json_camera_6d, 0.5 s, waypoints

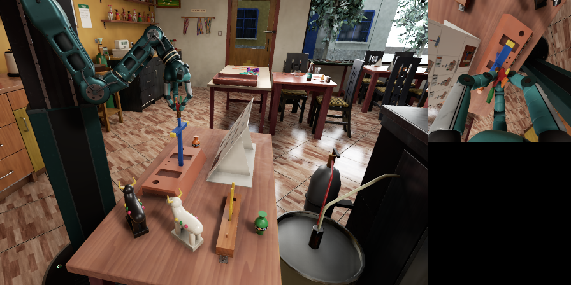R -134 -130 861, -1 94 34, -97 -9 21, 2, tips 0 -13 152, 7 4 151, -5 3 151. Base. Camera 558, 3 -90 -44
{"arm": {"position": [-0.134, -0.130, 0.861], "rotation": [-0.228, 0.330, -0.916, -0.974, -0.090, 0.210], "gripper": 0.002, "thumb": [0.000, -0.013, 0.152], "index": [0.007, 0.004, 0.151], "middle": [-0.005, 0.003, 0.151]}, "base": [0.000, 0.000, 0.000]}

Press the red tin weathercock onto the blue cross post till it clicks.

{"arm": {"position": [-0.134, -0.123, 0.864], "rotation": [-0.227, 0.321, -0.919, -0.974, -0.091, 0.208], "gripper": 0.000, "thumb": [0.000, -0.003, 0.147], "index": [-0.006, -0.003, 0.143], "middle": [0.008, -0.005, 0.143]}, "base": [0.000, 0.000, 0.000]}
